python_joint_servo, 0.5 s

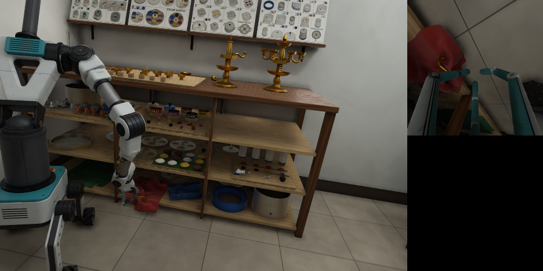R joints -19 36 -17 87 -30 -13 -35, 256 -389 107, 38 0 -93, -21 97 -8, 29, tips 0 -21 199, 18 10 199, -18 11 199. Torso joints 26. Base. Camera -1095 -475 1016, 92 -23 -33, -21 -97 10
arm.servo_j([-0.330, 0.627, -0.301, 1.524, -0.517, -0.235, -0.612])
arm.gripper.move(0.029)
arm.move_thumb(0.000, -0.021, 0.199)
arm.move_index(0.018, 0.010, 0.199)
arm.move_middle(-0.018, 0.011, 0.199)
torso.move(0.026)
base.move(0.000, 0.000, 0.000)

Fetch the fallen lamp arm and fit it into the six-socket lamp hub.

arm.servo_j([-0.399, 0.631, -0.142, 1.539, -0.158, 0.004, -0.026])
arm.move_middle(-0.018, 0.011, 0.200)
